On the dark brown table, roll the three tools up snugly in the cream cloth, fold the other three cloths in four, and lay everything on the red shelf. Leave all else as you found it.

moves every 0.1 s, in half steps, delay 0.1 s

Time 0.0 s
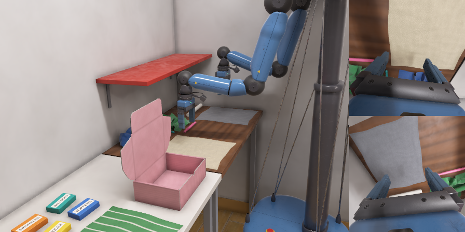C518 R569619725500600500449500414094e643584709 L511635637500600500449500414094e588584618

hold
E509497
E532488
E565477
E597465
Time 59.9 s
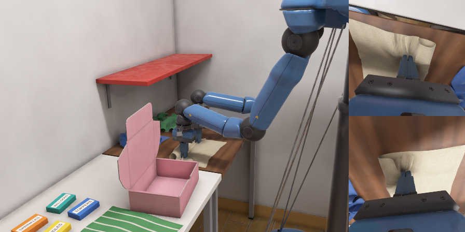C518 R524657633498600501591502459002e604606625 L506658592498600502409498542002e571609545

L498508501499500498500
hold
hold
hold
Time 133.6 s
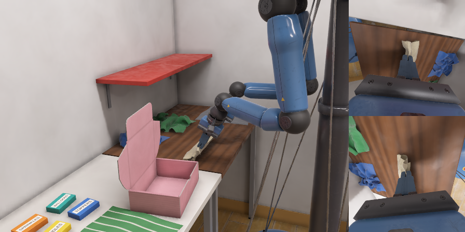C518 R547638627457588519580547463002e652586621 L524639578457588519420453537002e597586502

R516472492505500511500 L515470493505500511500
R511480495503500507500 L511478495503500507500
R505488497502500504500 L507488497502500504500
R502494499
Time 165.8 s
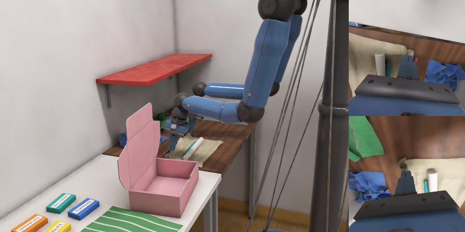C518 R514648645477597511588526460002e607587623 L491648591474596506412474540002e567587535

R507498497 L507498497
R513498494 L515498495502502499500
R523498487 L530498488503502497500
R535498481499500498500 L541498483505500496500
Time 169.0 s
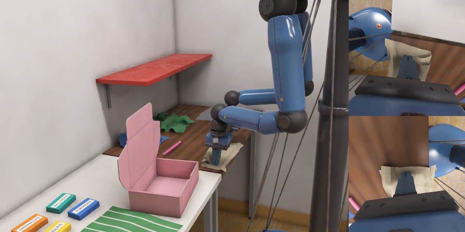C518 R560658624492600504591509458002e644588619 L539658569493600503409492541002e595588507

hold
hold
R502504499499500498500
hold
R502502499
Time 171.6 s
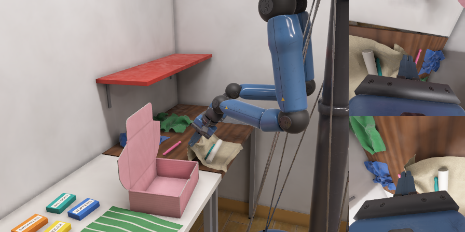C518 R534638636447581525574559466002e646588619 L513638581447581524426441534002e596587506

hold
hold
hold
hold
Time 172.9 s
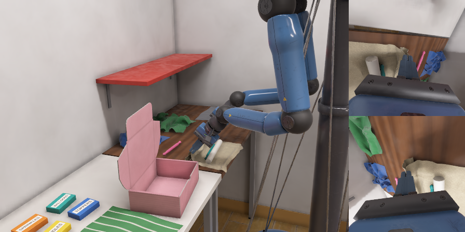C518 R539647636441576527569565468002e652586619 L516647579442577526430436532002e598586501

R534520484502500504500 L536520483503502505500
R529516487502498504500 L529516487503500503500
R520510491 L518510492503500501500
R513506494 L511506495501500502500
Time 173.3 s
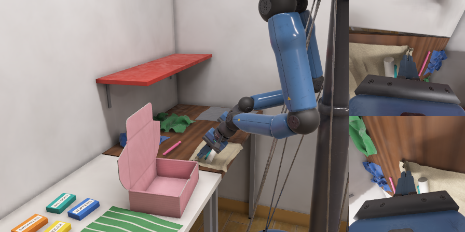C518 R545651633439574528568567469002e658585621 L523651576440575528432434531002e600584495

L505504497
hold
R500500500
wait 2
R498502501 L498502501
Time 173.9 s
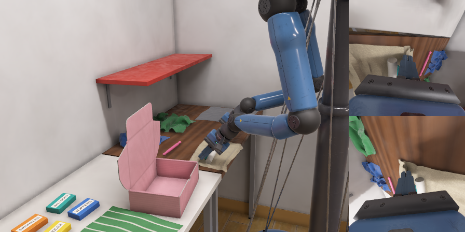C518 R546651633439574528568567469002e658584621 L523651576439574528433433531002e599584494

R495506503499502498500 L495504503499500498500
R489510505497502495500 L489510505497500495500
R484512508497500493500 L485514507497500493500
R478514510496500491500 L481512511496500491500
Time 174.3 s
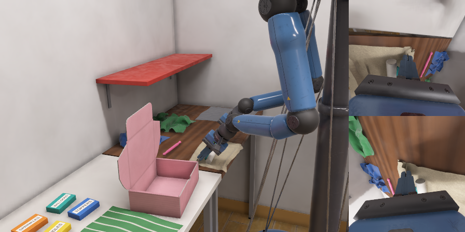C518 R544653633441576527569565468002e656585621 L522653576441576527431435532002e599584496

R476514511495500489500 L476512511495500489500
R475508512495500489500 L475510512494500487500
R475506512495500489500 L473506513495500489500
R473504513496500491500 L473504513496500491500
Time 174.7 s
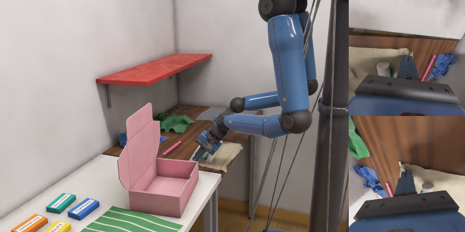C518 R539655636448582524574558466002e648587619 L516655579448582524426443535002e597587504

R473504513497500493500 L473502513497498493500
R470502512497500495500 L473502513497498495500
R471500513498500496500 L471502513497500497500
R471500513499500498500 L471500513
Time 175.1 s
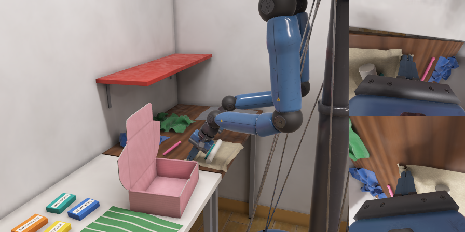C518 R532656639452585522577553464002e639589618 L510656582452585522423447535002e592588511

R473500513499500498500 L473500513498500496500
R475498512498500496500 L475500512
R478500510 L478500510499500498500
R484500508 L485500507499500498500
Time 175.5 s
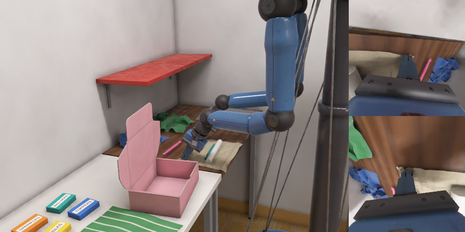C518 R527656641454586521578551464002e632589619 L504656585454586521422449536002e587589516

R491500504 L491500504
hold
L500498500
R500498500 L500498500
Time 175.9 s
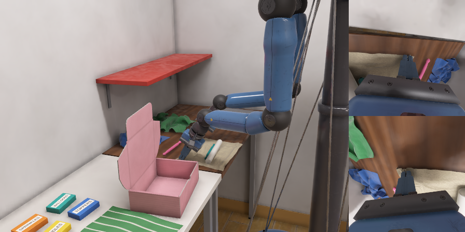C518 R525656642454586521578551464002e630590619 L502656585454586521421450536002e586590518

hold
R498500501499500498500
hold
R502498499 L502498499499500498500
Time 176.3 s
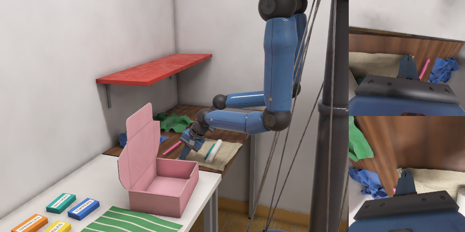C518 R525656642454587521579550464002e629590619 L502656585454586521422450536002e586590518

R506494499499500498500 L504494498
R513488499497500495500 L508488494498500496500
R520484495497500493500 L518484487496500491500
R528486489496500491500 L526486484495500489500
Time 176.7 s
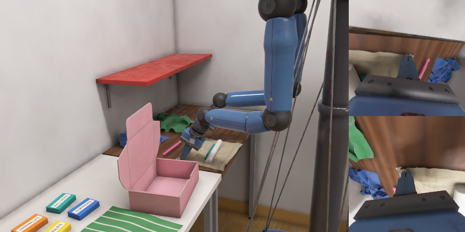C518 R527654642457588520580548463002e630590619 L504654584457588520420452537002e586589518

R535492486495500489500 L532492483495500489500
R537498485495500489500 L536498483496500491500
R538500482496500491500 L540500482496500491500
R538504482496500491500 L538504482496500491500
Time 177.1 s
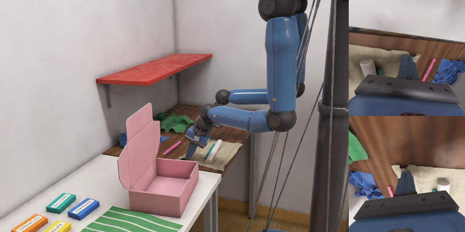C518 R534653639463592517583540462002e634589619 L511653580463592516417460538002e589589515

R531510486497500493500 L531510486497500493500
R522512490497500495500 L522512490497500495500
R514510491498500496500 L513510494498500496500
R507506497 L507508497498500496500
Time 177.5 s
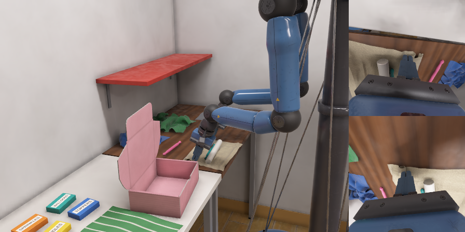C518 R540655636468594515585535461002e638589618 L517655578468594514415465539002e591589512

R502502499499500498500
hold
R500500500
hold
R500500500500500500518 L500498500500500500518
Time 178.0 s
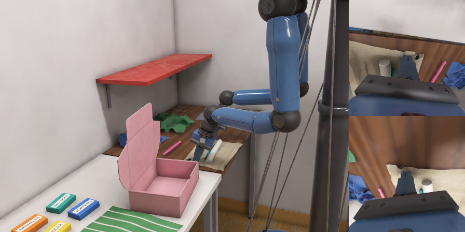C518 R541656636469594514585534461002e638589618 L518656577469594514415466539002e591589512

hold
L500500500
hold
hold
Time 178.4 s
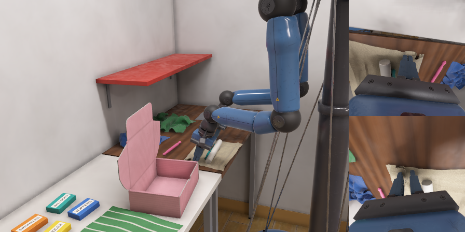C518 R541656636469594514585534461020e638589618 L518656577469594514415466539007e591589512

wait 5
L500498500
R500498500
R498496501 L498498501
R496496502 L496496502
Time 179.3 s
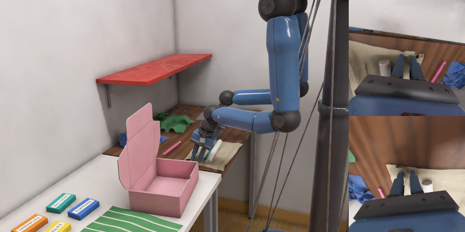C518 R541655636469594514585534461020e638589618 L518655577469594514415466539020e591589512

R496494502 L496492502
R496488502 L495488503
R493480503 L493480503
R491470504 L493470503
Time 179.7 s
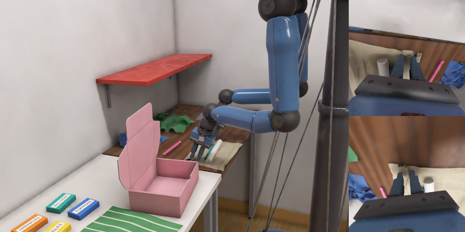C518 R540653636469594514585534461020e637589618 L517653578469594514415466539020e591589513

R489470505 L490470507501500502500
R485480505501500502500 L486480509
R477490502 L481490516501500502500
R467494500502500504500 L478494523501500502500
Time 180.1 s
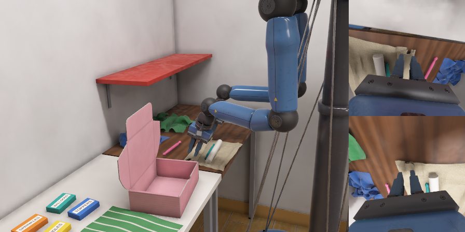C518 R536648637468594514585535461020e634589619 L513648580468594515415465539020e589589515

R460496499 L473496528502500504500
R459498497501500502500 L473498528
R464498499501500502500 L479498525501500502500
R475498498501500502500 L486498517
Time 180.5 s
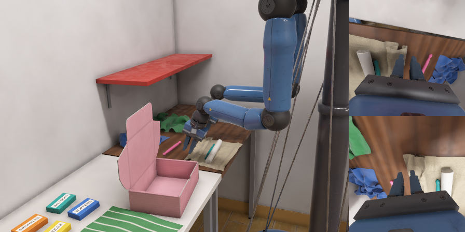C518 R528648637466593515584537461020e628590619 L508647586466593515416463539020e585590519

R488498499 L493500510
L497498503
hold
hold
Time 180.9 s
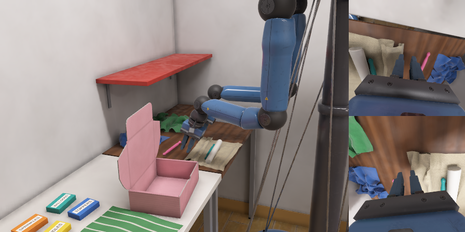C518 R526647637466593515584537461020e625590620 L507647587466593515416463539020e583590521

hold
R497506499 L498506501
R496512500 L498512501
R493520503 L496520502
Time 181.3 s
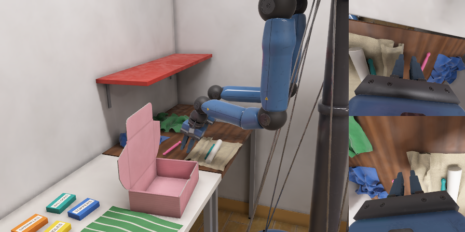C518 R525648637466593515584537461020e625590620 L507648588466593515416463539020e583590521

R491526504 L495526503
R493528503 L496528502
R496524502 L498524501
R498520501 L500518500
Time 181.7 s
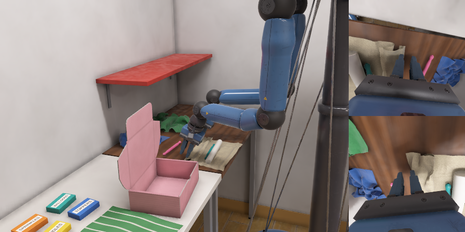C518 R524655637466593515584537461020e623589620 L506654588466593515416463539020e581590522

R498514501 L501514497
R500510500 L500510500
R500508500 L498506501
R495508504 L493504503
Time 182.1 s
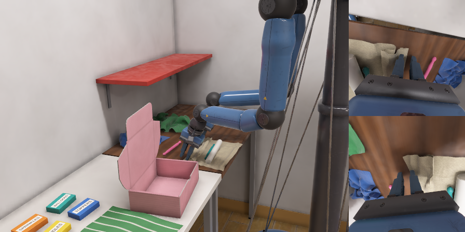C518 R523656637466593516584538461019e622589620 L506656588466593515416463539019e581590523

R490508507 L487504506
R484508508 L484504508
R482508508 L480504509
R480508509 L478504510
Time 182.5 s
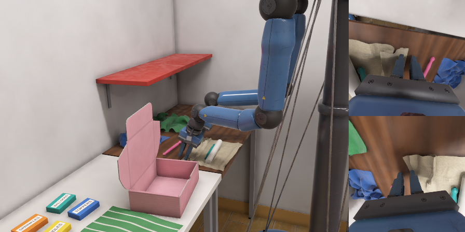C518 R521656639466593515584538461020e619589620 L503656589466593515416463539019e579589525

R479508512 L476504511
R477508513 L475504512
R475508514 L473504513
R473508513 L469504514
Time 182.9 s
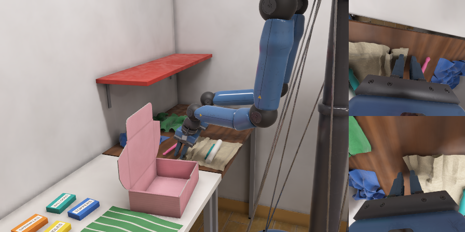C518 R517656641466593515584538461020e615589621 L498656591466593515416463539019e576589528

R471508513 L466504513
R472508515 L466504513
R475508514 L471504513
R483508510 L479504512
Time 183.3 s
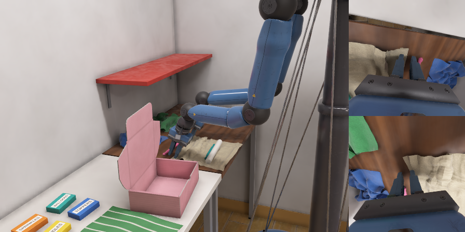C518 R511656643466593515584537461020e609588622 L492656594466593515416463539019e571588532

R488508508 L485504507
hold
hold
L498504501
hold
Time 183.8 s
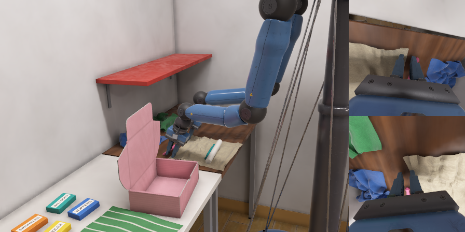C518 R509656644466593515584538461020e606587623 L489656595466593515416463539019e568588534

R498506501 L498502501
R500502500 L500496500
R500494500 L502488499499500498504
R502478499498500496500 L504476500498500496500
R507466497497500495500 L506468504497500495505
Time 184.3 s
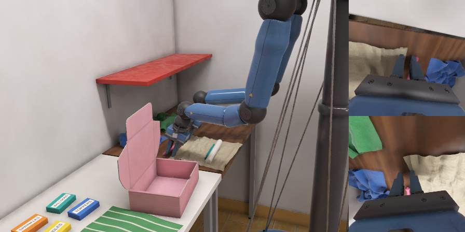C518 R509654644467593515585536461020e606587623 L490654595467593515415464539020e569588534

R517462494497500493500 L508472518495502489500
R528468489496500491500 L505480535492504484500
R538472487495500489500 L503488549489504481500
R549476482495500489500 L503494558489504481500
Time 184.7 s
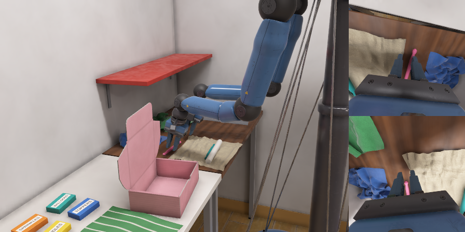C518 R515647642473596512587529460020e609588622 L491649602478597510413476543025e562585541

R553482477495500489500 L503502563492504484500
R555488477495500489500 L503510558494502487500
R553492476495500489500 L502518543496502491500
R550496475494500487500 L504522527497502493500
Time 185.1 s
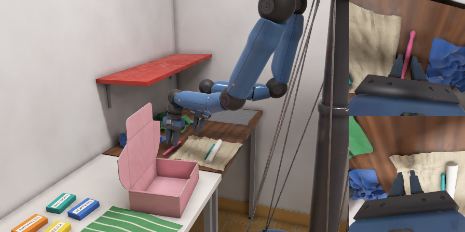C518 R525644638480598509589522459020e615589621 L491651614488599505412486545025e554580552

R549500473494500487500 L501522513
R547502474495500489500 L500520504
R544502475495500489500 L500520500
R538500478496500491500 L500516500
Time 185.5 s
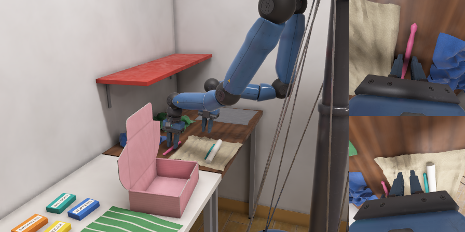C518 R537644631489599504590511458020e622589620 L492656616490599504412489546025e550576557

R528500485497500493500 L500510500
R515500491 L500506500
R506500495
R502500499499500498500
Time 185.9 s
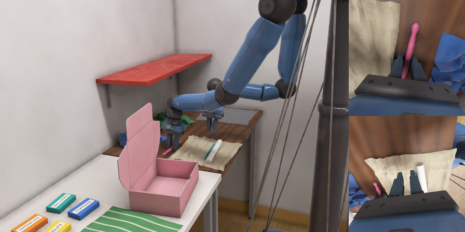C518 R541644629493600503590508458020e625590620 L492658616490599504412489546024e549575557

hold
R500500500
L500500500500500500485
hold
hold
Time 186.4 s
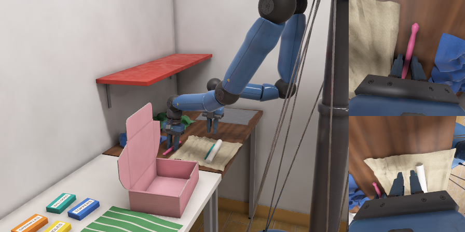C518 R541644629493600503591507458020e624590620 L492658616490599504412489546024e549575557

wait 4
L500498500500500500495
hold
L500500500
hold
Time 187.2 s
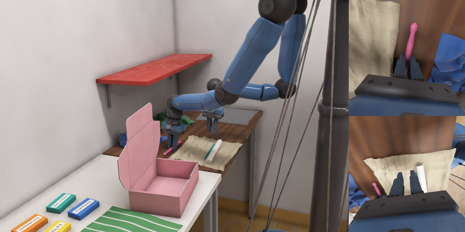C518 R541644629493600503591507458020e624590620 L492658616490599504412489546014e549575557

L500498500
R502500499 L500494500
R504500500 L502490499
R511498499 L502484499
R514498498501500502497 L504478498
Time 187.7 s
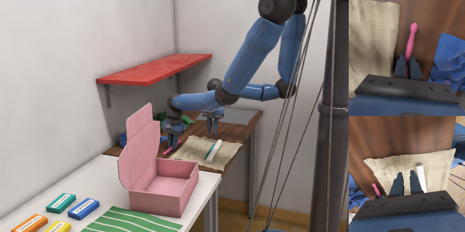C518 R541644629493600503591507458020e625590620 L492657616490599504412489546014e550576557

R516500497 L508476498499500498500
R519500498 L514478498
R519500498 L528480494499498498500
R518498496500500500496 L541482490499496498500
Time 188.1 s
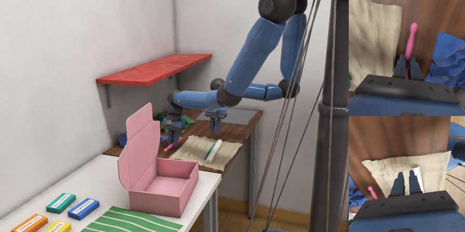C518 R545644628493600503590508458017e629590619 L493652616491599504412490546014e552577555

R520498495 L553488486498494496500
R520500495501500502500 L559490486498494496500
R517500494 L559496486
R519500493 L557502485499498498500
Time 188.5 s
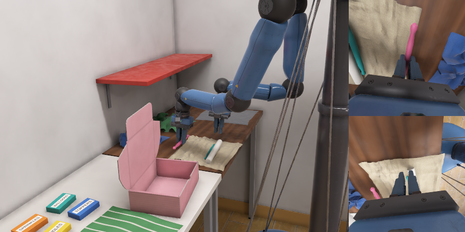C518 R549644628492600503590509458013e633589619 L504649613492600503410492543014e559582550

R517500494 L558512487
R517500494501500502503 L554518488
R518500492 L540520490
R518500492500500500497 L524520495
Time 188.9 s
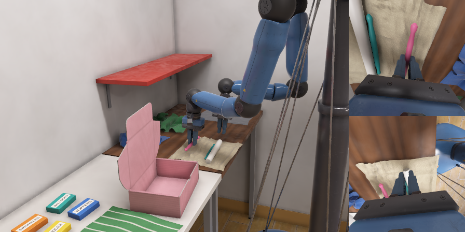C518 R554644626491600504590510458013e639589619 L518652610493600502410493542014e568586543

R516500492 L510520498
R516500492501500502500 L502518499
R515500493 L500514500
R513500494 L500510500
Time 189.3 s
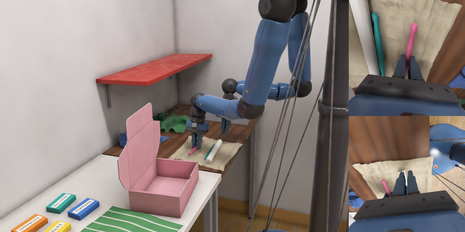C518 R557644624490599504590510458010e642588619 L520655609493600502410493542014e569586542

R511500495 L500508500
R507500497 L500504500502500499510
hold
L500500500500500500500
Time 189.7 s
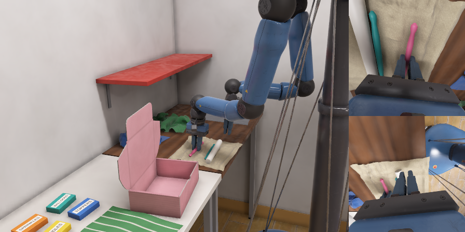C518 R559644623490599504590511458010e645588619 L520657610494600503409493542014e568586542

hold
hold
hold
L500496500
R499500498 L500490500
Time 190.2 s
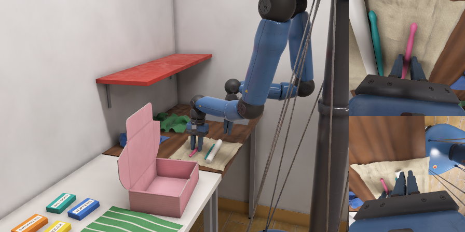C518 R559644623490599504590511458010e645588619 L520657610494600503409493542024e568586542

R498500496 L500482500
R500500496 L500476500
R500500496 L502474499
R497500495 L501472497500500500497
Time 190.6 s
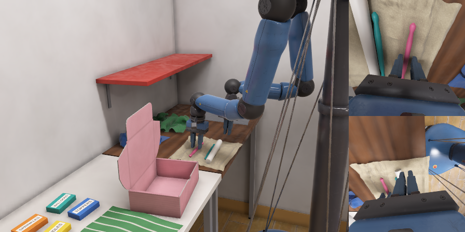C518 R559644623490599504590511458010e645588619 L520653610493600503409493542024e569586542

R497502495 L504474489
R497502495 L509476476
R499502494 L519478456501500502496
R498504492 L528480441501500502493
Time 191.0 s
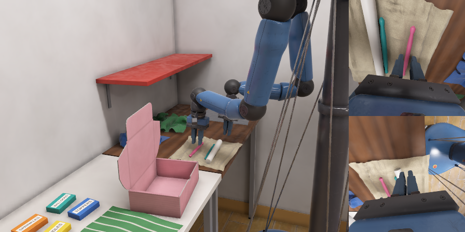C518 R558644622490599504590511458010e644588619 L522647606493600503410493542017e572588536

R498504492 L532486435
R497502493 L532492437501500502500
R497504495 L533498443
R497506493 L533502447499500503497
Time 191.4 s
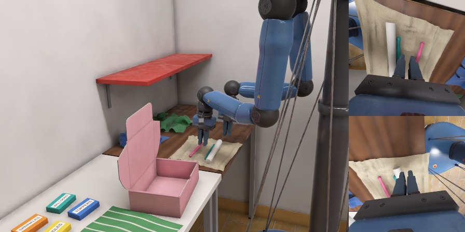C518 R558645620490599504590511458010e643588620 L529645592492600504410491542014e581590523

R497506493 L534504449
R498506492 L535506451
R498504492 L532508454
R497504495 L528508461
